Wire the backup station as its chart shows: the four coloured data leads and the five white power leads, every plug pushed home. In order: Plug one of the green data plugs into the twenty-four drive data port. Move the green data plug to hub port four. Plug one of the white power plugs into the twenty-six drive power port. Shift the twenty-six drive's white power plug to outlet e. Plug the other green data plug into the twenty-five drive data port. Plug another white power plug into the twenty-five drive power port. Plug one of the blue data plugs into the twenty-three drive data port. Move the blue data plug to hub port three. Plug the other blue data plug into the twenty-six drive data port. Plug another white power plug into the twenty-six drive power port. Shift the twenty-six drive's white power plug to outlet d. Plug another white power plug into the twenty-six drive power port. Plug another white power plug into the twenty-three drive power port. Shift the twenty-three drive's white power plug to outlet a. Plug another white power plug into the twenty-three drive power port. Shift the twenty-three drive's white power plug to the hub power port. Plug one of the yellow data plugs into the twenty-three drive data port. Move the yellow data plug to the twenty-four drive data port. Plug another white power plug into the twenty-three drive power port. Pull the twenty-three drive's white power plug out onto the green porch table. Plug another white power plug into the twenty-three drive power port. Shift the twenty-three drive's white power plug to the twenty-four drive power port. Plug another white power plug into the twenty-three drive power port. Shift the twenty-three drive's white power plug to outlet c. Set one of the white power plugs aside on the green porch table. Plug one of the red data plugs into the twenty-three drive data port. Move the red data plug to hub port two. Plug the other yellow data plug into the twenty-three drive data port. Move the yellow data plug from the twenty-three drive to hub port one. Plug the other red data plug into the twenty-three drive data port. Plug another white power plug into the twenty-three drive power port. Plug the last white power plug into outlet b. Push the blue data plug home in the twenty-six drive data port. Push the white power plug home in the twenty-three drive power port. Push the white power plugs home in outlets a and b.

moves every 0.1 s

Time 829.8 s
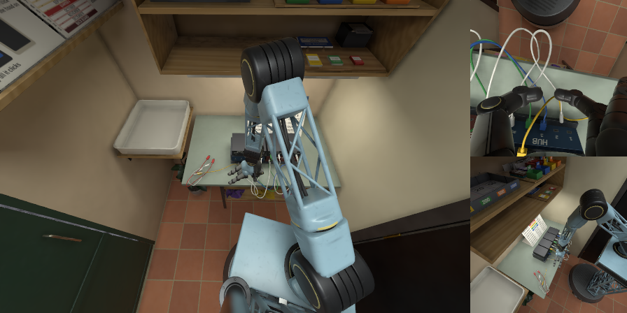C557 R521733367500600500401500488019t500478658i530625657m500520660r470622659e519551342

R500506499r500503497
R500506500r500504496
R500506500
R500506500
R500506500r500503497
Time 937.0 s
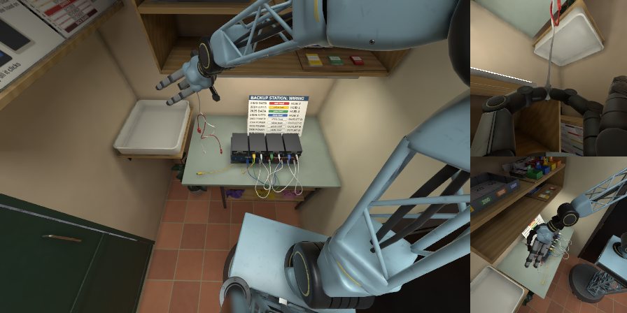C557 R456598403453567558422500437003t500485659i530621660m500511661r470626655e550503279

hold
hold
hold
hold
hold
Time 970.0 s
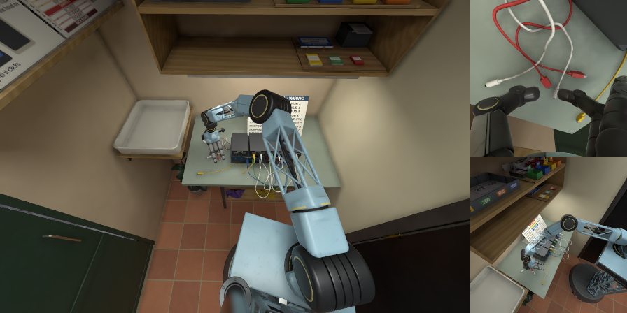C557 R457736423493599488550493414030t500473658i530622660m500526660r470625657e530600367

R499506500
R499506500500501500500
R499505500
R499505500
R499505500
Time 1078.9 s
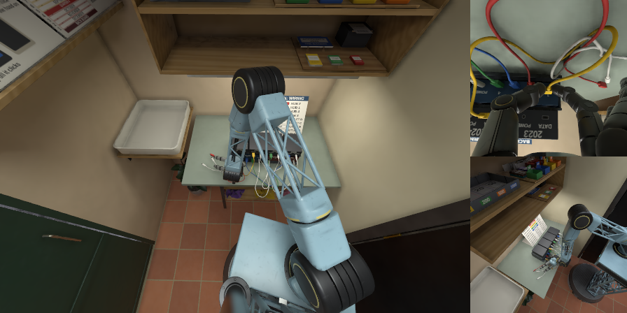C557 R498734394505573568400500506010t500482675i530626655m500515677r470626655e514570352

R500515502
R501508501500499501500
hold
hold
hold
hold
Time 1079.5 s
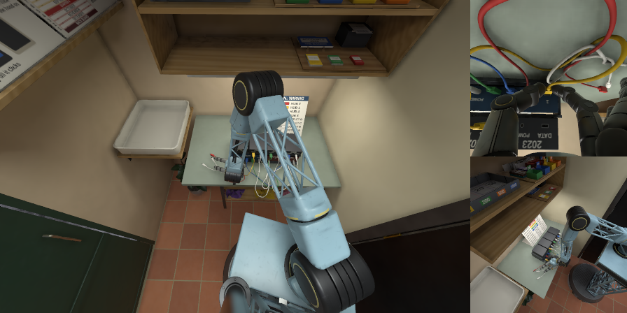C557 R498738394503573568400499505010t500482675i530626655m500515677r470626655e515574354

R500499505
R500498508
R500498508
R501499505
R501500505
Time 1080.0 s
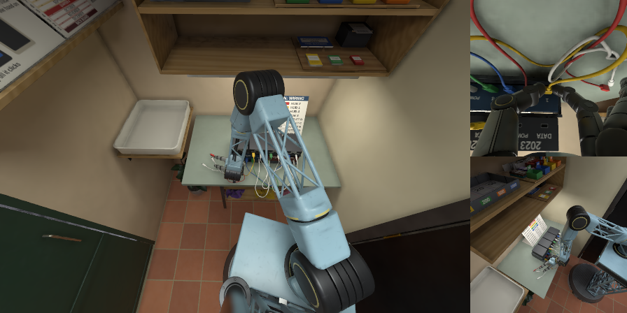C557 R498737397503573568400499505010t500482675i530626655m500515677r470626655e515573354

R501500506500501501500e506501503
R501500506
hold
hold
hold
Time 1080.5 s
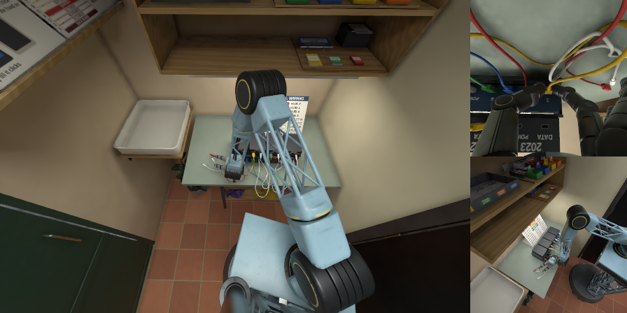C557 R499737398503573568400499506010t500483674i530626655m500516677r470626655e517573355

R500499504
R500499506
R500500508
R501500509
R501500510
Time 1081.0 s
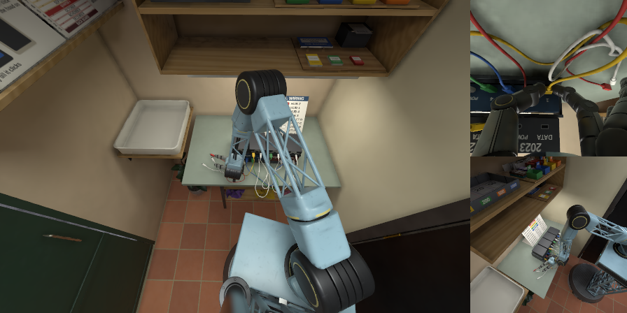C557 R499737399503574568400498506010t500483674i530626655m500516677r470626655e517573355

R501500511
R501499511
R501499512
R501499513
hold
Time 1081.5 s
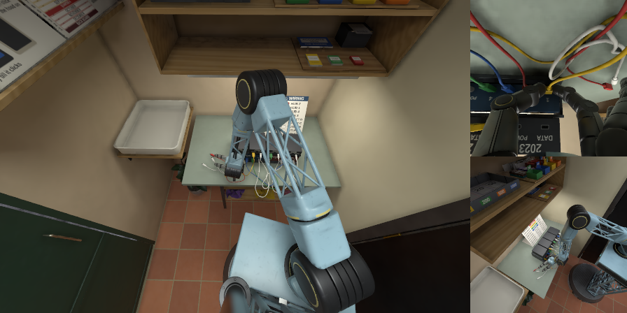C557 R499737400503574567400499506009t500483674i530626655m500516677r470626655e517573355

R500499511
R500500509
R500500507
R500499505
R500499504
hold
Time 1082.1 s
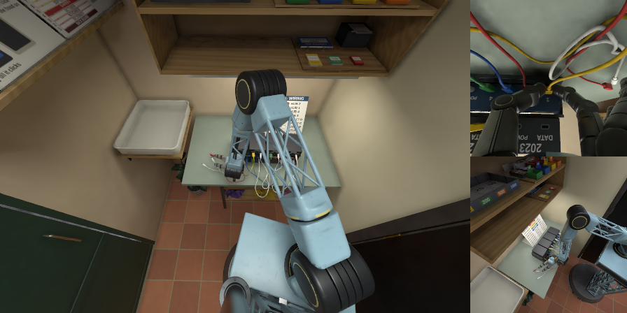C557 R499737399503574568400499506010t500483674i530626655m500516677r470626655e517573354

hold
R500500503
R499500502
R499499501
hold
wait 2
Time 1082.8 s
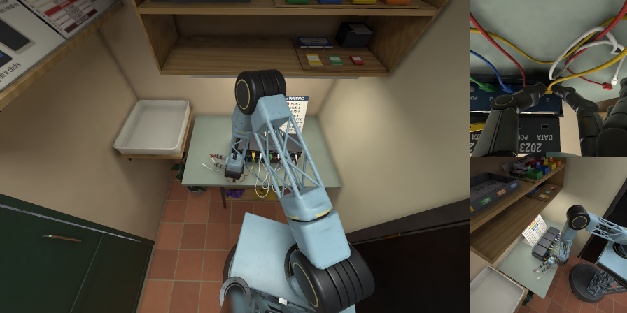C557 R498737399503573568400499506010t500483674i530626655m500516678r470626655e516573354

Rt500493500m500506499
Rt500489500m500508499
Rt500486499
R500500501t500487500m500510500
Rt500491501m500504501
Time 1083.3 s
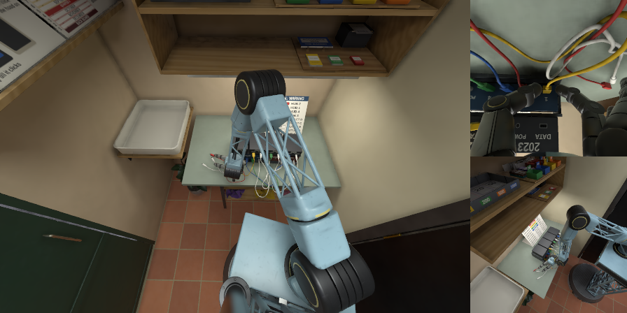C557 R498737400503573568400498506028t500474673i530626655m500525677r470626655e516573354

Rt500497502m500500501
Rt500504503
Rt500505503
hold
hold
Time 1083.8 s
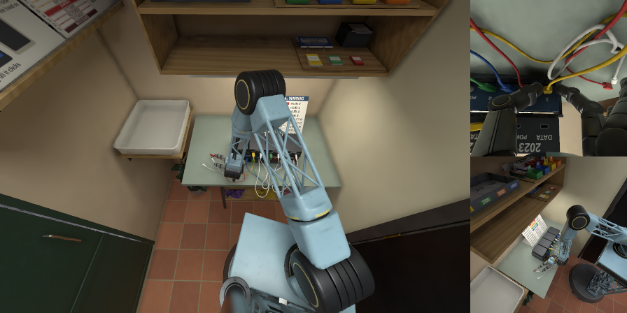C557 R498737400503573568400499506023t500478676i530626655m500524677r470626655e516573354

Rt500502501
hold
hold
R500498496499499500500
R499496491
R499493488
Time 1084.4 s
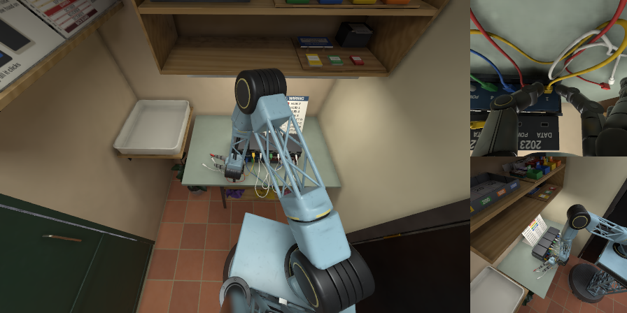C557 R498736397502574567400499505022t500479676i530626655m500524677r470626655e516572354

R499490486
R499486482e500487493
R499481479e501481490
R499472479496500500500m500501500e504468483
R499465481492500500500e511454476
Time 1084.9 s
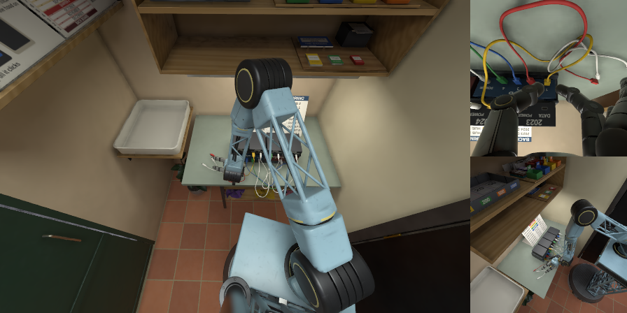C557 R498726388502576565400499505022t500479676i530626655m500524677r470626655e517563349

R500459488488501500500e521446471
R501459494486501501500e521446466
R501463498483500501500e511450462
R501471500482500501500e497460462
R498482501487500501500e491476472
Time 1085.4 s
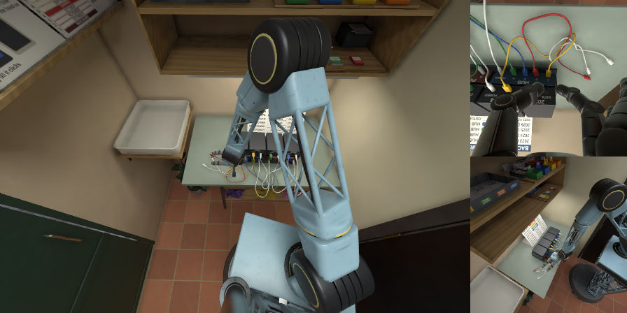C557 R498709385501590544400499505022t500479676i530626655m500524678r470626655e523538332

R497492502
hold
hold
hold
Rt500493503i500500501m500507503
Rt500477506m500522505r500499501
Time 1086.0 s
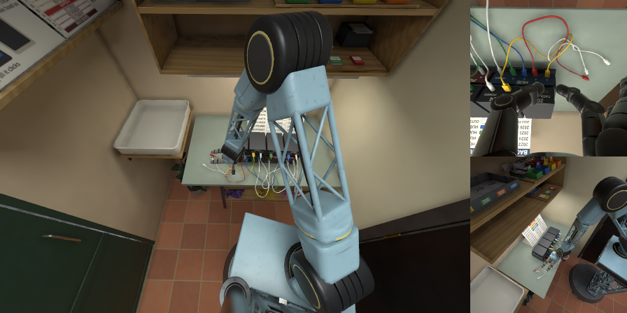C557 R497708385501591542400499506024t500478677i530626655m500525678r470626655e521536329

Rt500449506i500499502m500546505
Rt500441500i500498502m500548501
Rt500449494m500545495r500499501
Rt500470493
Rt500484495m500514496
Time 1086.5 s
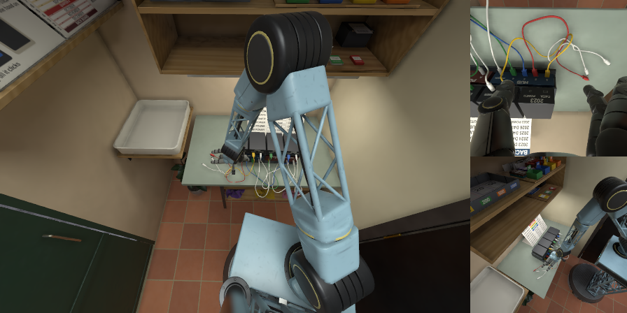C557 R497708385501591542400499506147t500415679i530624658m500585680r470625656e521536329

Rt500492497
Rt500497498m500500498
Rt500497497m500495501
Rt500517506m500480506
Rt500527508m500480505
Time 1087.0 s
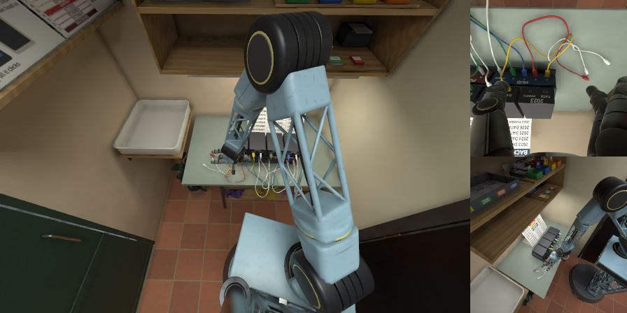C557 R497708385501591542400499506150t500410677i530624658m500584680r470625657e521536329

Rt500527508m500480505
Rt500519504m500480503
Rt500512502m500480502
Rt500509500m500480501
Rt500509500m500483500
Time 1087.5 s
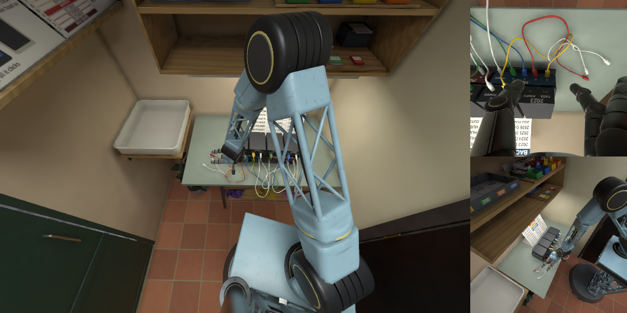C557 R497708385501591542400499506094t500437685i530624658m500555685r470625657e521536329

Rt500509499m500487499
Rt500511498m500490498
Rt500512498m500493498
Rt500513497m500494498
Rt500500496m500504495
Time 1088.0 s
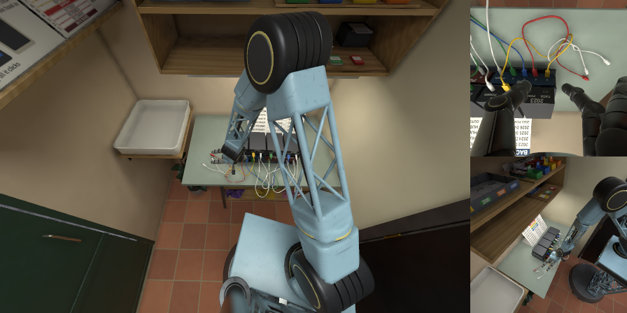C557 R497708385501591542400499506059t500454682i530624658m500536683r470625657e521536329

R493496502t500483493m500506488
R484492505499498501500t500485494m500503484
R472487508498491504500t500492496m500497482
R466485510496483506500t500503498m500493487
R463493516494475506500t500508499m500491493
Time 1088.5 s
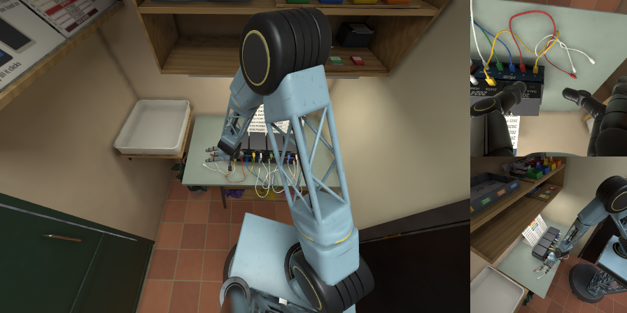C557 R487704387492592539400494494067t500444676i530624658m500534662r470625657e519534325

R460506521492470505500t500511494m500490498
R461521530491470501500t500512490m500495500
R466530538492472497500t500512486m500495500
R469535539493474494500t500511486m500496500
R474536538494476493500t500510491m500496500
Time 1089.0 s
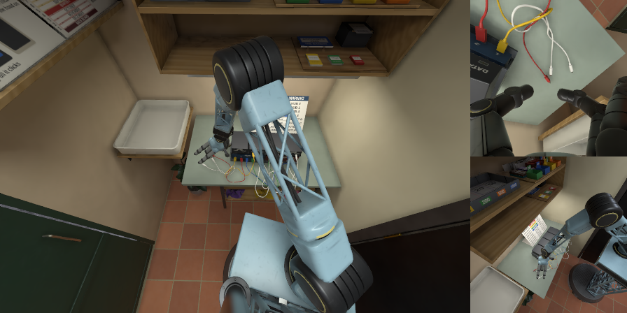C557 R468714402479596517415491448039t500462662i530624658m500525660r470625657e503550333

R479536533495478493500t500508495
R485535524496480493500t500507499
R490533514497485494500t500506500
R495529506498492496500t500507501
R499522501t500503499i500499500m500495498r500498502
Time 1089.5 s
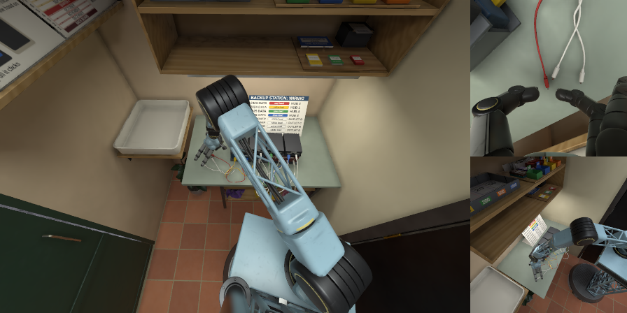C557 R461731413487599503434494425027t500472658i530624658m500522660r470625657e491574341

R501511499t500500501i500501499m500499500r500500501
Rt500502500m500501500
Ri500505496m500502501
Rt500502500r500501499
R500500500i500502498
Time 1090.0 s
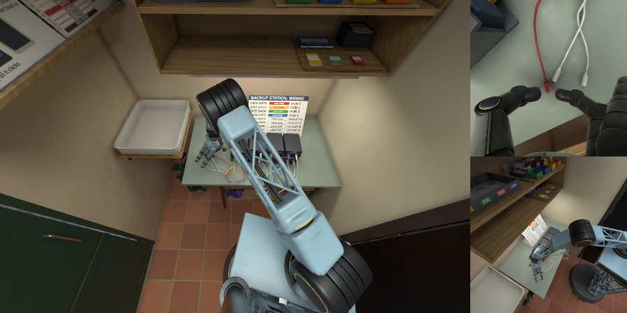C557 R461734413488599504434495425023t500475658i530624658m500522660r470623658e491576342

hold
R498505503500502500500
R495517510501507500500
R493524512501508500500
R496523507
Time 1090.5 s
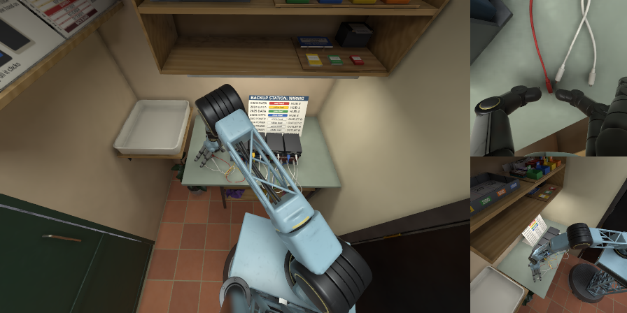C557 R459740416488599505429495430023t500475658i530625657m500522660r470623658e488582343

R499514503
R502508501501501501500
R501504502
R503502504500500500500
R504500507
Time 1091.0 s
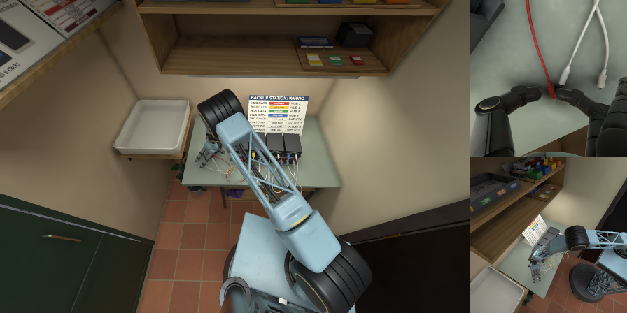C557 R459744418488599506428495431023t500475658i530625657m500522660r470623658e489586345

R506500509e501504502
R505501507
R501501502
R499502498
R499503497
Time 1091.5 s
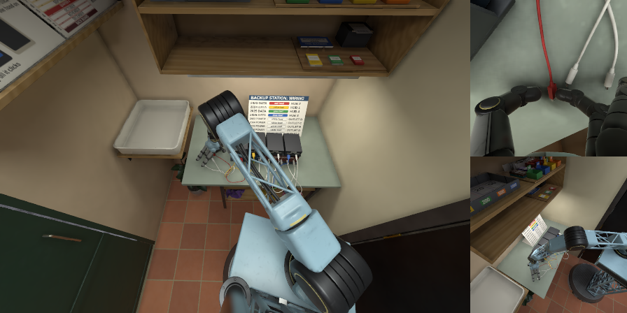C557 R461745420488599505428495431023t500475658i530625657m500522660r470623658e489588346

R500503500
R502502505
R505500508
R506500509
R505499506
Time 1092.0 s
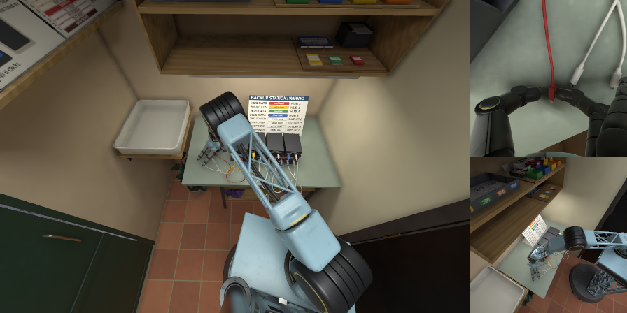C557 R462746422488599505428495431023t500475658i530625657m500522660r470623658e490589347

R501496501
R498489497
R497480496
R499475497
R500476499e499482492
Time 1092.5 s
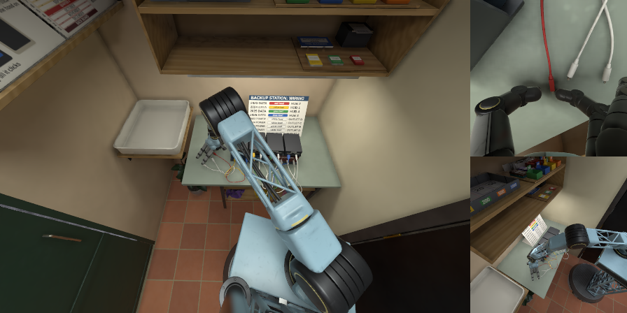C557 R462739422488599506428495431023t500475658i530625657m500522660r470623658e491583345

R500482500e498488493
R500491500
hold
hold
hold
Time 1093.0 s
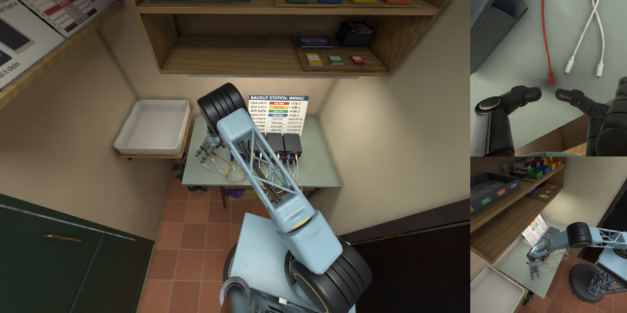C557 R462734422488599506428495431023t500475658i530625657m500522660r470623658e490580344

R503506500500506500500
R506512501500511500500
R508516502500514500500
R508515502500514500500
R506510501500509500500
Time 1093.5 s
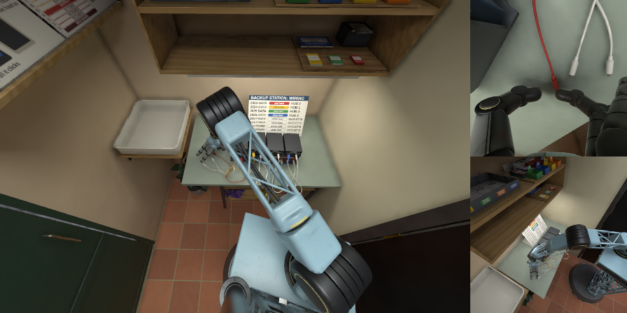C557 R464740422489599507417495445023t500475658i530625657m500522660r470623658e489584344

hold
hold
hold
hold
R500502500
R500503500
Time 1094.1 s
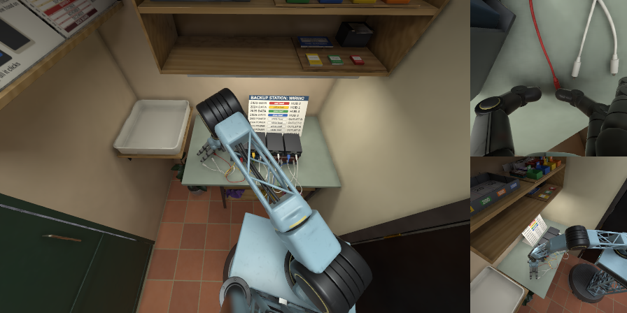C557 R465741423489599508415495447023t500475658i530625657m500522660r470623658e489585345

R501504500
R501503499
R501503499
R500503500
R500504500
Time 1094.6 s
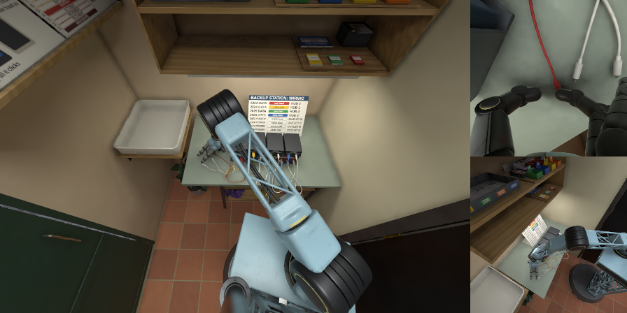C557 R465743423489599508415495447023t500475658i530625657m500521659r470623658e489586345

R500500500
Rm500501501
Rm500502501
Rm500501501
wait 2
Rm500501501
R501500501
